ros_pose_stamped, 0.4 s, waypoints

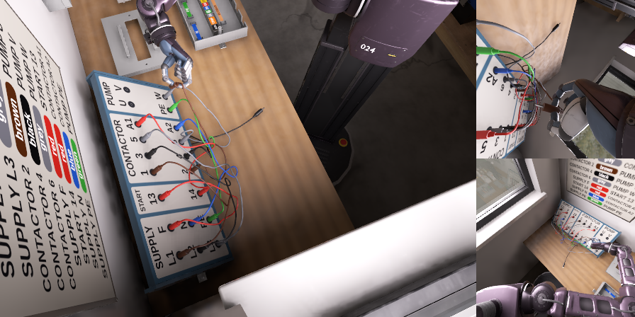R 360 -472 231, 95 15 -26, -23 92 -32, 1, tips 13 30 90, 20 48 91, 5 38 52, -9 37 46, -19 36 42. Base. Camera 750 -201 958, -33 -7 -94, -32 95 4
pose: {position: {x: 0.3602, y: -0.4719, z: 0.2312}, orientation: {x: -0.192, y: 0.770, z: -0.056, w: 0.606}}
gripper: {position: 0.0008}
thumb: {thumb_x: 0.0130, thumb_y: 0.0295, thumb_z: 0.0904}
index: {index_x: 0.0202, index_y: 0.0478, index_z: 0.0915}
middle: {middle_x: 0.0054, middle_y: 0.0380, middle_z: 0.0517}
ring: {ring_x: -0.0090, ring_y: 0.0369, ring_z: 0.0459}
little: {little_x: -0.0189, little_y: 0.0358, little_z: 0.0420}
base: {forward: 0.0000, left: 0.0000, turn_left: 0.000}

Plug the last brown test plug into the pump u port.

pose: {position: {x: 0.3806, y: -0.5356, z: 0.2107}, orientation: {x: -0.289, y: 0.671, z: -0.186, w: 0.657}}
gripper: {position: 0.0000}
thumb: {thumb_x: 0.0182, thumb_y: 0.0444, thumb_z: 0.0822}
index: {index_x: 0.0182, index_y: 0.0346, index_z: 0.0829}
middle: {middle_x: 0.0054, middle_y: 0.0384, middle_z: 0.0523}
ring: {ring_x: -0.0089, ring_y: 0.0369, ring_z: 0.0468}
little: {little_x: -0.0180, little_y: 0.0358, little_z: 0.0428}
